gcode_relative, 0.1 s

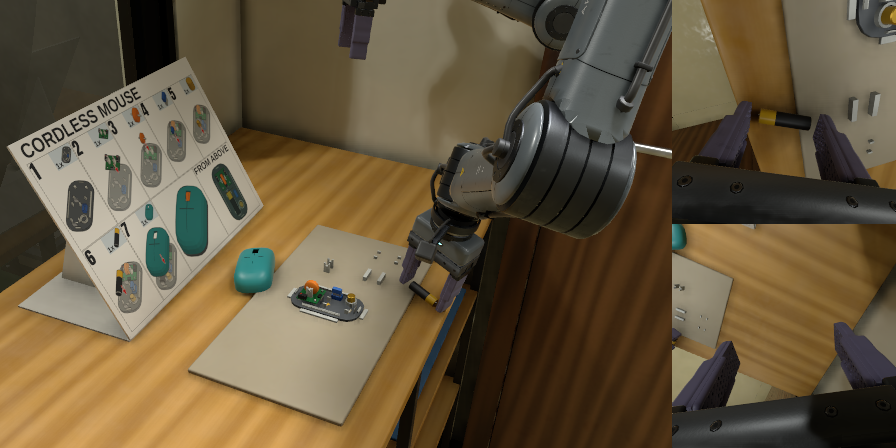R 501 -207 287, 3 13 -99, 54 -83 -9, 94. L 246 82 25, 20 -7 -98, 92 -33 21, 63. Base. Camera 67 952 646, 31 -80 -51, -92 -39 5

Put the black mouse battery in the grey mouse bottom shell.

T2 G91 G1 X0.0 Y0.0 Z0.0 A-0.1 B-0.2 C0.0 S62.5
